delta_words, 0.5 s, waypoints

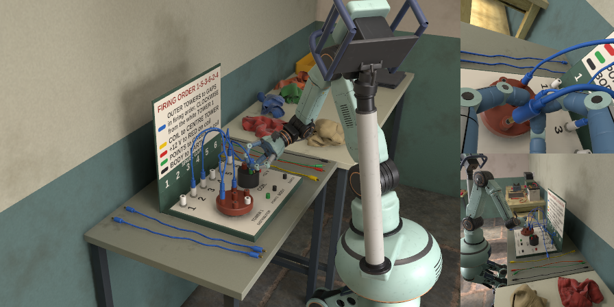R 64 862 1556, -78 37 -50, -55 -3 83, 11, tips 0 -18 133, 6 7 131, -11 7 131. Base. Camera 1048, 0 47 89, 100 0 0

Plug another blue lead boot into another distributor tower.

R left 9 down 50 near 4 tipaway 0 close 10t500507497i496495496m504497498 B500500500
